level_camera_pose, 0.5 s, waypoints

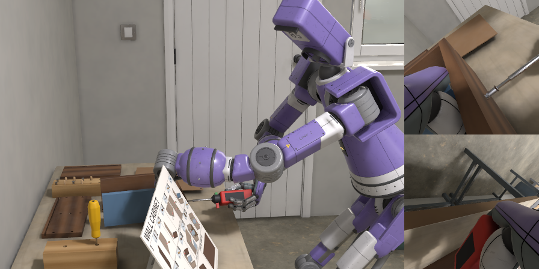R 87 734 1667, -97 13 -18, 22 54 -81, 35, tips 4 21 122, 22 68 125, 5 74 126, -14 65 121. L -111 747 1617, -1 100 1, 15 1 -99, 10, tips 14 -34 124, 20 -60 125, 4 -59 125, -12 -58 121. Base. Camera 791, 0 29 96, 100 1 0
R522684667403513482522554419035t500500500i500500500m500500500r500500500 L472687654499600501515501401010t500500500i500500500m500500500r500500500 B500500500

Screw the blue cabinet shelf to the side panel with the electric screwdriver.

R518684666403515482523553418020t516550477i498473488m499480493r502493498 L473691654500600501515500401000t504474490i500515494m500507497r500503499
